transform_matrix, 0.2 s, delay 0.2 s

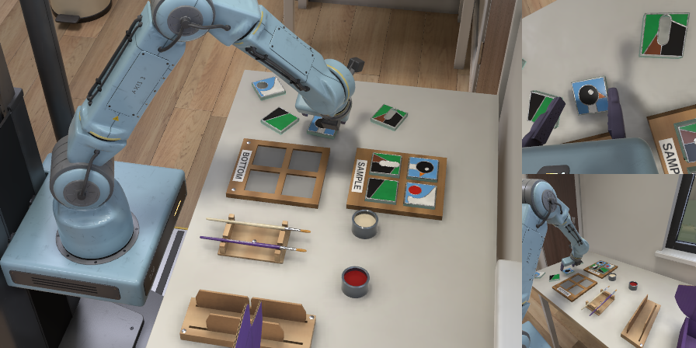R 507 273 39, 7 55 -84, 99 -13 0, 68. Camera 672 -1070 1193, -17 70 -70, 98 21 -3
matrix: 0.109 0.992 0.066 0.507 0.829 -0.128 0.545 0.273 0.549 -0.005 -0.836 0.039; gripper: 0.068

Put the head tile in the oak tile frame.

matrix: 0.108 0.992 0.066 0.507 0.829 -0.127 0.545 0.274 0.549 -0.004 -0.836 0.036
